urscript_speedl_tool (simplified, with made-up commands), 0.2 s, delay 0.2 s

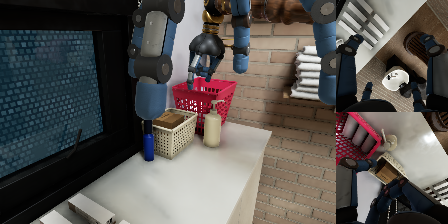R 129 181 845, -12 99 8, -56 0 -83, 128, tips 0 -68 179, -26 0 110, 0 80 179, 15 0 140. L 49 43 241, 0 100 0, 55 0 83, 195, tips 0 110 179, 110 0 179, 0 -110 179, -110 0 179. Camera 1561, 0 34 94, 100 0 0

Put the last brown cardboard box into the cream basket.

right: speedl(in_tool([-0.002, -0.001, 0.002, 0.00, 0.00, 0.00]), a=5)
right: rq_move(88)
right: set_thumb([0.000, 0.000, 0.000])
right: set_index([0.000, 0.000, 0.000])
right: set_middle([0.000, 0.000, 0.000])
right: set_ring([0.000, 0.000, 0.000])
left: speedl(in_tool([0.003, 0.001, 0.001, 0.00, 0.00, 0.00]), a=5)
left: rq_move(0)
left: set_thumb([0.000, 0.000, 0.000])
left: set_index([0.000, 0.000, 0.000])
left: set_middle([0.000, 0.000, 0.000])
left: set_ring([0.000, 0.000, 0.000])
